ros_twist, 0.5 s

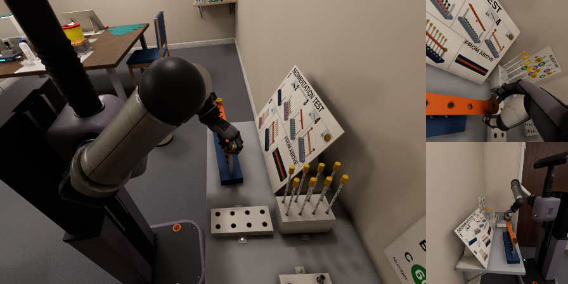R 384 4 972, -1 0 -100, 77 -64 -1, 31, tips 11 18 105, 20 62 105, 5 60 105, -8 34 50. Base. Camera 310 -466 1437, 4 74 -67, 99 -14 -9

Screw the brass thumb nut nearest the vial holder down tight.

twist: {linear: {x: 0.000, y: -0.002, z: 0.002}, angular: {x: 0.00, y: -0.01, z: 1.51}}
gripper: {position: 0.023}
thumb: {thumb_x: 0.001, thumb_y: 0.007, thumb_z: 0.000}
index: {index_x: 0.000, index_y: -0.011, index_z: 0.000}
middle: {middle_x: 0.000, middle_y: -0.007, middle_z: 0.002}
ring: {ring_x: 0.000, ring_y: 0.000, ring_z: 0.010}
cmd_vel: {linear: {x: 0.000, y: 0.000}, angular: {z: 0.000}}
